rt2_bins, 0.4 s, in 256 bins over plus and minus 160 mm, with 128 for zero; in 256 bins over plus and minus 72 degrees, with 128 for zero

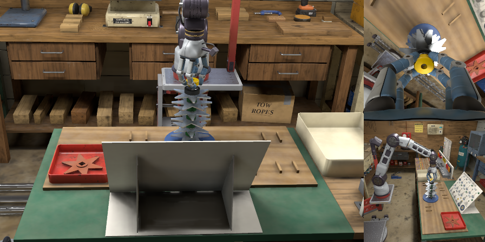R 810 -48 249, 0 0 -100, 76 -65 0, 17, tips 19 -16 145, 18 16 146, -18 14 145, -18 -16 145. Base. Camera 2215 -192 844, -88 7 -47, 6 100 3

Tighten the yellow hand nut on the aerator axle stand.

0 128 129 128 129 128 43 252 128 127 129 129 128 128 129 129 129 129 128 129 128 128 128
